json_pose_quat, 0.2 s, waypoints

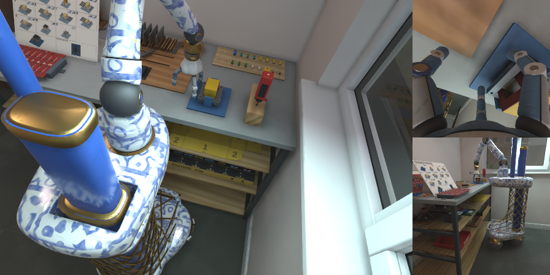R 442 -102 908, 0 0 -100, 0 -100 0, 111, tips 0 -71 147, 52 30 149, -51 30 149. Base. Camera -395 -291 1628, 62 6 -78, 22 -97 10
{"arm": {"position": [0.442, -0.102, 0.908], "rotation": [0.001, -1.000, -0.002, -0.002], "gripper": 0.111, "thumb": [0.000, -0.071, 0.147], "index": [0.052, 0.030, 0.149], "middle": [-0.051, 0.030, 0.149]}, "base": [0.000, 0.000, 0.000]}

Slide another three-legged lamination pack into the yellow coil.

{"arm": {"gripper": 0.104, "thumb": [0.000, -0.072, 0.147], "index": [0.047, 0.027, 0.148], "middle": [-0.046, 0.027, 0.148]}}
